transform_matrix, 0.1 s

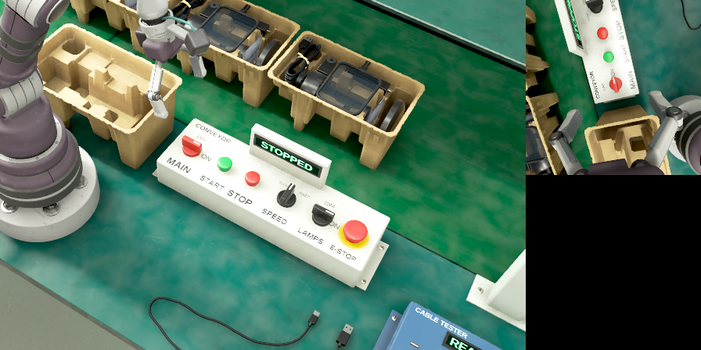R 148 167 180, 30 1 -95, 0 -100 -1, 86. Camera 512 -357 849, -23 55 -80, 86 50 10
matrix: 0.953 0.005 0.304 0.148 0.001 -1.000 0.011 0.167 0.304 -0.010 -0.953 0.180; gripper: 0.086

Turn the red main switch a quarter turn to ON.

matrix: 0.953 0.007 0.304 0.148 0.004 -1.000 0.010 0.167 0.304 -0.009 -0.953 0.182; gripper: 0.092
